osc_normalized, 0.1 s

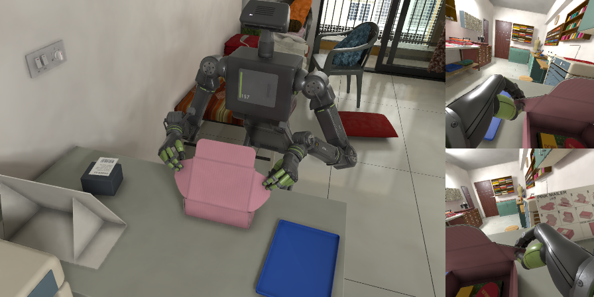R 523 -126 942, 43 69 -58, 90 -30 31, 0, tips 15 42 122, 23 54 124, 6 57 125, -10 42 56, -22 42 51. L 491 175 943, 57 -57 -59, -81 -50 -30, 0, tips 14 -42 122, 23 -54 124, 6 -58 125, -10 -43 56, -22 -42 51. Base. Camera 1437 395 1703, -78 -31 -55, -39 92 3

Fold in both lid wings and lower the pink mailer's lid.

[0.002, 0.010, 0.004, 0.013, 0.066, -0.084, 1.00, 0.000, 0.000, 0.000, 0.000, 0.000, 0.000, -0.005, -0.011, -0.008, 0.000, 0.000, 0.000, 0.000, 0.000, 0.000, 0.007, -0.003, 0.006, -0.036, 0.051, 0.078, 1.00, 0.000, 0.000, 0.000, 0.000, 0.000, 0.000, 0.000, 0.000, 0.000, 0.000, 0.000, 0.000, 0.000, 0.000, 0.000, 0.000, 0.000, 0.000]
